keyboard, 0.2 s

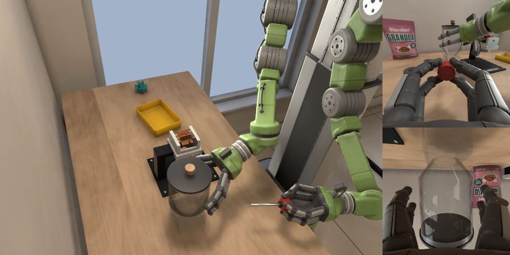R 39 658 494, -78 38 -51, 55 0 -84, 126, tips 18 -74 147, 18 74 147, -18 74 147, -18 -74 147. L 291 690 469, -100 0 -6, -6 0 100, 10, tips 20 13 145, 18 -13 146, -18 -10 145, -18 12 145. Base. Camera 1559, 3 66 75, 100 -5 0

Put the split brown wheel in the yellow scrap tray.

R> d21 r13 w15 l1 x2 thumb 0 5 0 index 0 -5 0 middle 0 -5 0 ring 0 5 0 L> x10
